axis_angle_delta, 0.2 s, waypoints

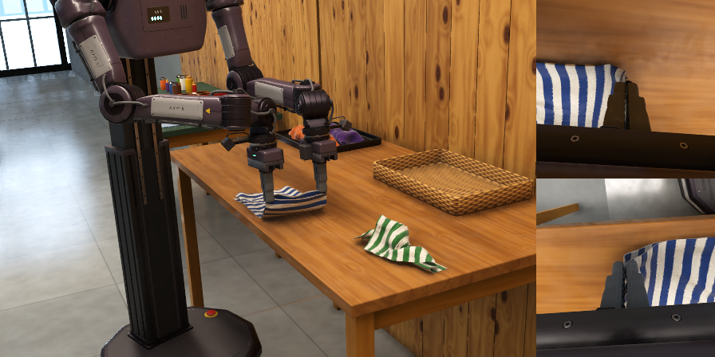R 474 7 70, 10 -3 -99, -94 31 -10, 3. L 526 141 69, 10 -3 -99, 94 -32 10, 2. Base. Camera 1588 -969 588, -72 63 -30, 67 74 -6

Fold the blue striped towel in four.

right position: -1.8 0.6 2.1; rotation: -0.33 -0.94 0.00 3.6; gripper: 0.3
left position: -1.8 0.5 2.2; rotation: -0.34 -0.94 0.00 3.7; gripper: 0.3
base: 0.0 0.0 0.0
